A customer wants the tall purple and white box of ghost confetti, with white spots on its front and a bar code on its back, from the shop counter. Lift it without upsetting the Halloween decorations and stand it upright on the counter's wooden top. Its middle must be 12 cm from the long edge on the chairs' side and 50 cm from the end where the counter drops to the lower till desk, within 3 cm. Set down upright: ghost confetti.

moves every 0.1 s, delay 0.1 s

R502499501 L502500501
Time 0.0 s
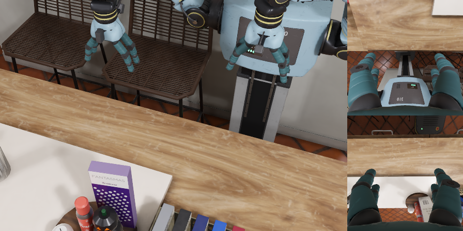C549 R459691471500600500594500465112t519434631i519566631m481566631r481434631e477649544 L552670437500600500406500535112t519566631i519434631m481434631r481566631e618638470

R503499497498500501500
R504500490496499501500
R506501480492499503500e496503495
R508502469488498504500e492507493
R509503459484498505500
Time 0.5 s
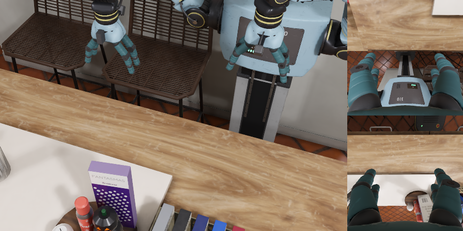C549 R459691468499600496594500465112t519434631i519566631m481566631r481434631e477649543 L552670438500600500406500535112t519566631i519434631m481434631r481566631e618638470

R510503452480497505500
R511504449479497506500
R512504448478497506500
R512504447477497506500
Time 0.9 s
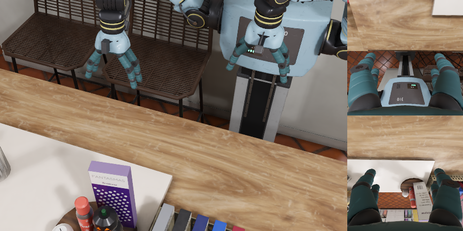C549 R462692452493597477595499468112t519434631i519566631m481566631r481434631e476651540 L552670437500600500406500535112t519566631i519434631m481434631r481566631e618638470

R512504446477497506500e495507486
R512504446477497506500e493510484
R511504446477497506500e495508482
R511504447477497506500e495508480
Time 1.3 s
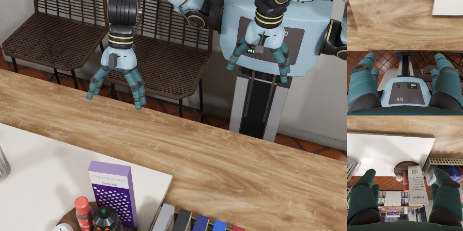C549 R465694433487588454596499471112t519434631i519566631m481566631r481434631e475652535 L552670437500600500406500535112t519566631i519434631m481434631r481566631e618638470

R512504447478497506500e495510477
R513504448478497506500e493514475 L502499501
R512504450479497506500e493516474
R510504457481497505500e495514477
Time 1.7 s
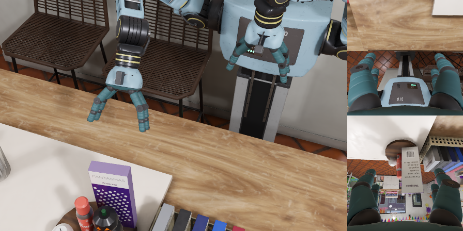C549 R467695415483573434597499474112t519434631i519566631m481566631r481434631e473655528 L552670437500600500406500535112t519566631i519434631m481434631r481566631e618638470

R508503466485497504500e497511480
R507502478490498502500e499508486
R505500489494499501500e499506492
hold
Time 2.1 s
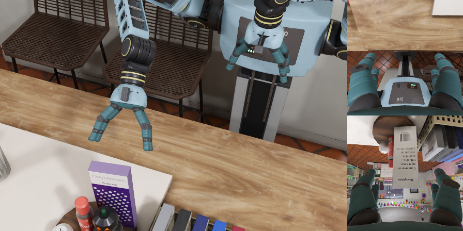C549 R470697401482560422597500477112t519434631i519566631m481566631r481434631e472658521 L552670437500600500406500535112t519566631i519434631m481434631r481566631e618638470

hold
R501499501
hold
hold
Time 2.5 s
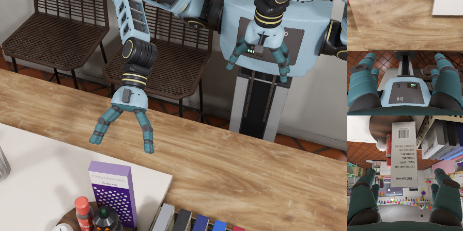C549 R470696400482558420597500478112t519434631i519566631m481566631r481434631e472659520 L552670438500600500406500535112t519566631i519434631m481434631r481566631e618638470

hold
R502498501
hold
hold
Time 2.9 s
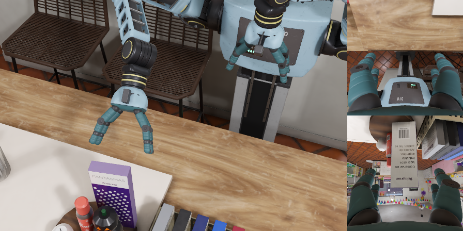C549 R470697400482558420597500478112t519434631i519566631m481566631r481434631e472659520 L552670437500600500406500535112t519566631i519434631m481434631r481566631e618638470

hold
R502500500
R500503493e499505491
R498507485e499511483
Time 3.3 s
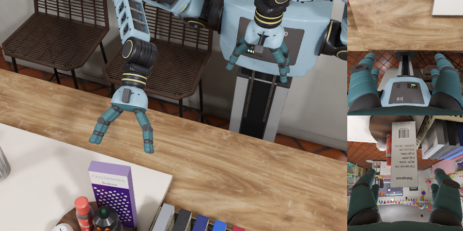C549 R470696400482557420597500478112t519434631i519566631m481566631r481434631e472659520 L552670437500600500406500535112t519566631i519434631m481434631r481566631e618638470

R495511475e502513474
R493514469e506513469
R493515466e509514466
R493515466
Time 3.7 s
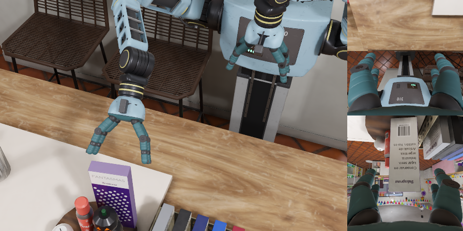C549 R468700393482558420597500478112t519434631i519566631m481566631r481434631e472663513 L552670437500600500406500535112t519566631i519434631m481434631r481566631e618638470

R495513470499500501500
R496510476e506519474
R498506485e503516483
hold
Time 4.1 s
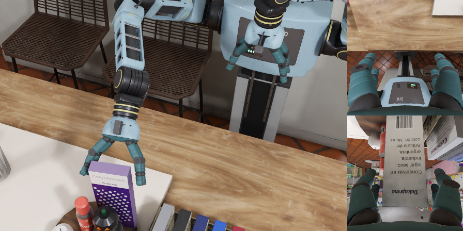C549 R466704382482558420598500478112t519434631i519566631m481566631r481434631e475668503 L552670437500600500406500535112t519566631i519434631m481434631r481566631e618638470

hold
hold
hold
hold
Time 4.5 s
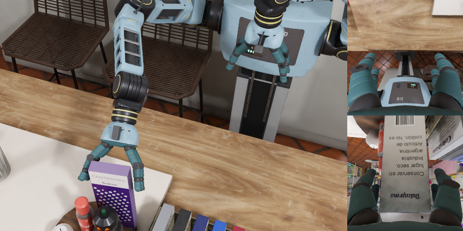C549 R465705380482557420597500478112t519434631i519566631m481566631r481434631e475670501 L552670437500600500406500535112t519566631i519434631m481434631r481566631e618638470

hold
Rt500505500i500495500m500495500r500505500
hold
Rt500505500
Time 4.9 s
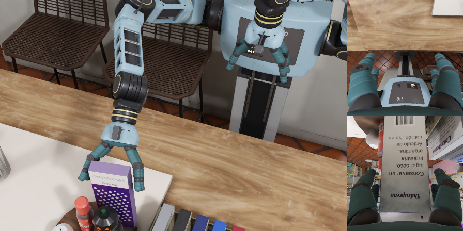C549 R465705380482557420597500478112t519435631i519565631m481565631r481435631e475670501 L552670437500600500406500535112t519566631i519434631m481434631r481566631e618638470

Rt500504500i500496500m500496500r500504500
Rt500504500i500496500m500496500r500504500
Rt500504500i500496500m500496500r500504500
Rt500504500i500496500m500496500r500504500
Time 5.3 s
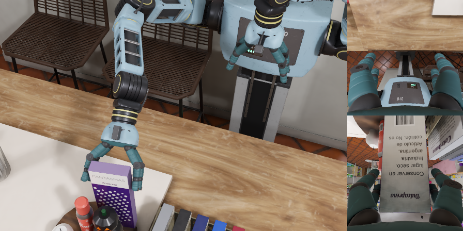C549 R465705380482557420597500478101t519442631i519559631m481559631r481441631e475670501 L552670437500600500406500535112t519566631i519434631m481434631r481566631e618638470

Rt500504500i500496500m500496500r500504500
Rt500504500i500496500m500496500r500504500
Rt500504500i500496500m500496500r500504500
Rt500504500i500496500m500496500r500504500
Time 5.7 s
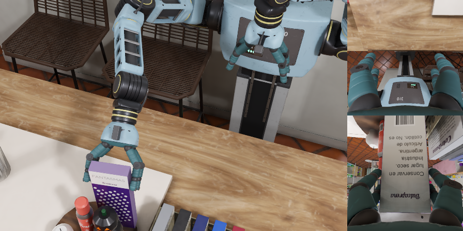C549 R465705380482557420597500478091t519447631i519554632m481554632r481446632e475670501 L552670437500600500406500535112t519566631i519434631m481434631r481566631e618638470

Rt500499500i500496500m500501500r500504500
Rt500501500i500500499m500499500r500500499
Rt500504501i500495501m500493501r500505501
Rt500508500i500488501m500488501r500511501
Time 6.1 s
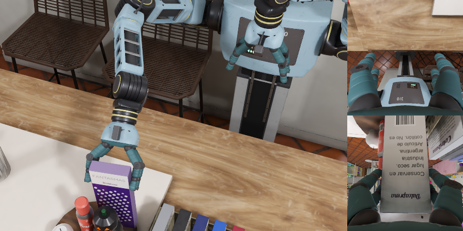C549 R465705380482557420597500478088t519448631i519552631m481553631r481448631e475670501 L552670437500600500406500535112t519566631i519434631m481434631r481566631e618638470

Rt500510500i500485501m500485501r500515501
R501498501
R501492501t500508501i500486501r500513501
R502485502500498500500
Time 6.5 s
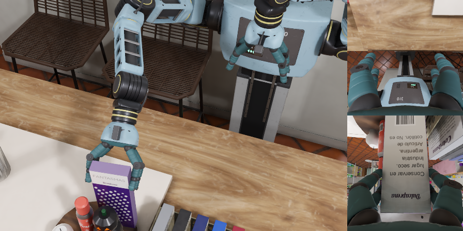C549 R465705380482557420597500478084t519451631i519551631m481551631r481451631e475670501 L552670437500600500406500535112t519566631i519434631m481434631r481566631e618638470

R504478506500494500500
R507476514500489500500
R514480529500485500500
R521488544500483500500
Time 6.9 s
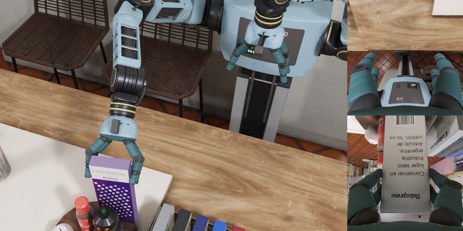C549 R466700382486557419599500483084t519451631i519550631m481551631r481451631e474669503 L552670437500600500406500535112t519566631i519434631m481434631r481566631e618638470

R526495554500482500500e471508549
R529499559500481500500e472514551
R530501559500481500500e475520550
R531502558500480500500
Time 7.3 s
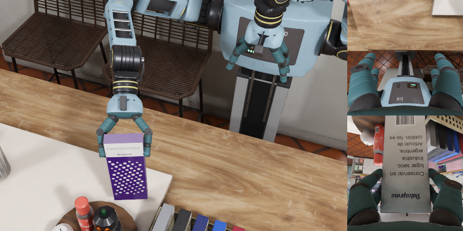C549 R473697397502557418600500503084t519451631i519550631m481551631r481451631e465671519 L552670438500600500406500535112t519566631i519434631m481434631r481566631e618638470

R533503557500480500500
R535504556501480500500
R537505554501480500500
R540506553501480500500
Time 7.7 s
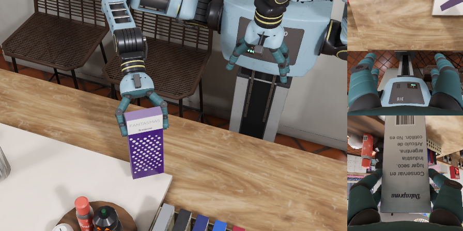C549 R484698416520557420597501524084t519451631i519550631m481551631r481451632e459678535 L552670437500600500406500535112t519566631i519434631m481434631r481566631e618638470

R542507550500479499500
R544508548500480499500
R544508545501481500500
R542508541501482500500
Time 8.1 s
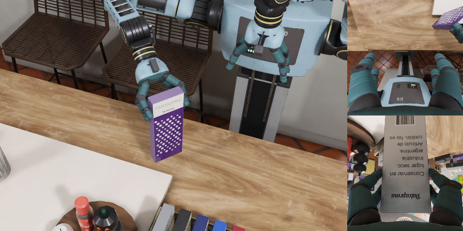C549 R497700433537557426589501546084t519451631i519550631m481551631r481451632e458685546 L552670437500600500406500535112t519566631i519434631m481434631r481566631e618638470

R535507533501485500500
R527506525501488500500
R517504516501492500500
hold
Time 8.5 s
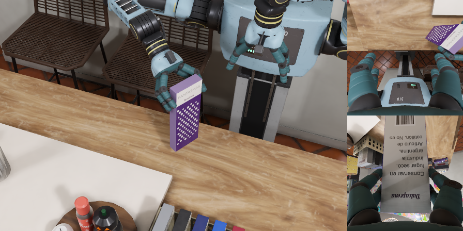C549 R509703445549557434580501560084t519451631i519550631m481551631r481451632e458689551 L552670437500600500406500535112t519566631i519434631m481434631r481566631e618638470

hold
hold
R502499501
hold
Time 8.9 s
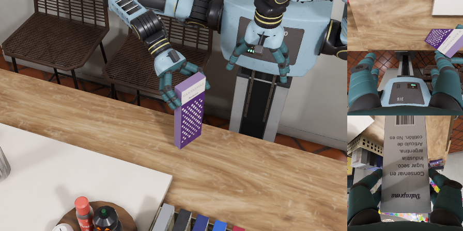C549 R511704447552557437577500563084t519451631i519550631m481551631r481451632e458690551 L552670437500600500406500535112t519566631i519434631m481434631r481566631e618638470

hold
hold
R502499501
R503499501
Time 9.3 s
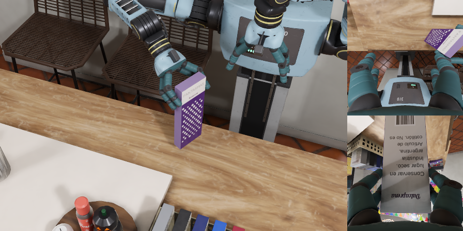C549 R512704447552557437577500563084t519451631i519550631m481551631r481451632e458690551 L552670437500600500406500535112t519566631i519434631m481434631r481566631e618638470

hold
hold
hold
R501509501
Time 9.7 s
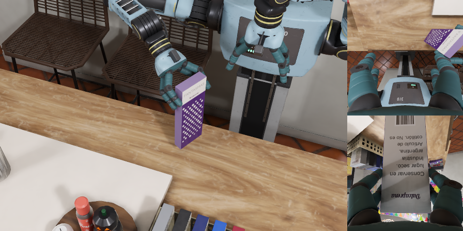C549 R512704447552557437577500563084t519451631i519550631m481551631r481451632e458690551 L552670437500600500406500535112t519566631i519434631m481434631r481566631e618638470

R501518501
R501524501
R502525501
R502521501
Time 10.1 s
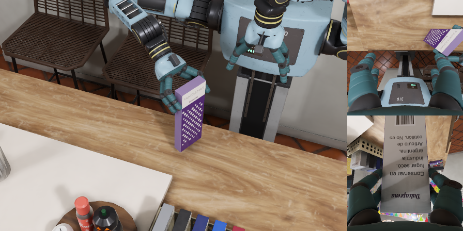C549 R512708447552557437577500563084t519451631i519550631m481551631r481451632e458691552 L552670437500600500406500535112t519566631i519434631m481434631r481566631e618638470

R502516501
R502509501
hold
hold
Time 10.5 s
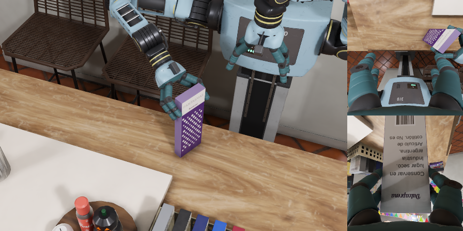C549 R512714447552557437577500563084t519451631i519550631m481551631r481451632e458693553 L552670437500600500406500535112t519566631i519434631m481434631r481566631e618638470

R501500501
hold
hold
Rt500504501i500493501m500493501r500506501
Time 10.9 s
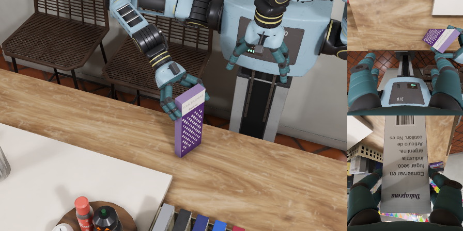C549 R512715447552557437577500563084t519451631i519550631m481551631r481451632e458693553 L552670437500600500406500535112t519566631i519434631m481434631r481566631e618638470

Rt500499500i500499500m500499500r500499500
Rt500498500i500502500m500502500r500498500
Rt500496500i500504500m500504500r500496500
Rt500490500i500510500m500511500r500490500
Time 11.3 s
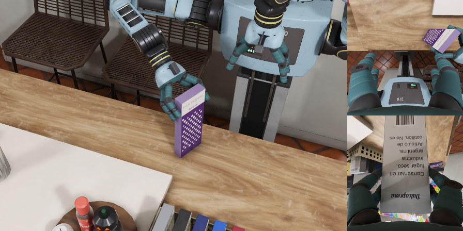C549 R512715447552557437577500563087t519449631i519552631m481553631r481449631e458693553 L552670437500600500406500535112t519566631i519434631m481434631r481566631e618638470

Rt500485500i500514500m500513500r500485500
Rt500489500i500510500r500489500
Rm500504500
hold
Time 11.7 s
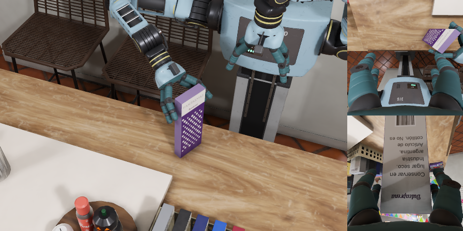C549 R512715447552557437577500563112t519434631i519565631m481565631r481436632e458693553 L552670437500600500406500535112t519566631i519434631m481434631r481566631e618638470

Rt500501500
R499497504
R495491509
R490481515
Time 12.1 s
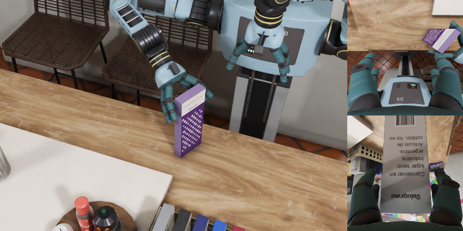C549 R512715447552557437577500563112t519434632i519566631m481566631r481434631e458693553 L552670437500600500406500535112t519566631i519434631m481434631r481566631e618638470

R486470520
R485459520
R486449519
R489447516
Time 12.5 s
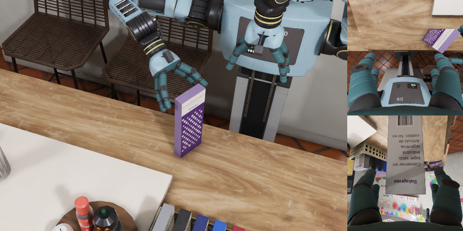C549 R507706452552557436578500563112t519434631i519566631m481566631r481434631e459697558 L552670438500600500406500535112t519566631i519434631m481434631r481566631e618638470

R492452513
R496465509
R499480505
hold
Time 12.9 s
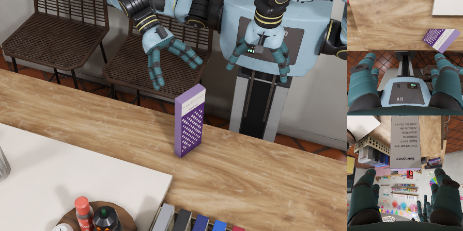C549 R503691457552558437577500563112t519434631i519566631m481566631r481434631e459694557 L552670437500600500406500535112t519566631i519434631m481434631r481566631e618638469

R501497501
hold
hold
hold
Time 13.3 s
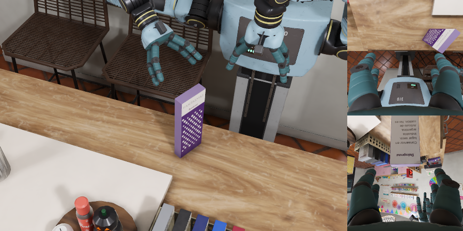C549 R503689457552557437577500563112t519434631i519566631m481566631r481434631e459694557 L552670437500600500406500535112t519566631i519434631m481434631r481566631e618638469

hold
hold
hold
hold
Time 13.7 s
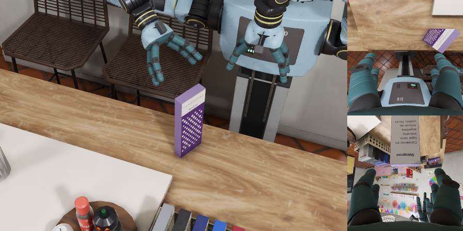C549 R503689457552557437577500563112t519434631i519566631m481566631r481434631e459694557 L552670437500600500406500535112t519566631i519434631m481434631r481566631e618638470

hold
hold
hold
hold
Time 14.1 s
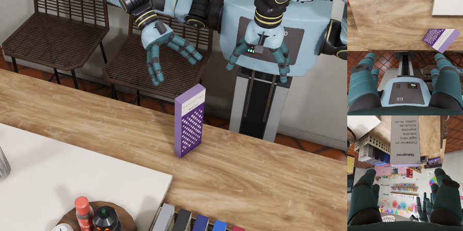C549 R503689457552557437577500563112t519434631i519566631m481566631r481434631e459694557 L552670437500600500406500535112t519566631i519434631m481434631r481566631e618638470

hold
hold
hold
hold
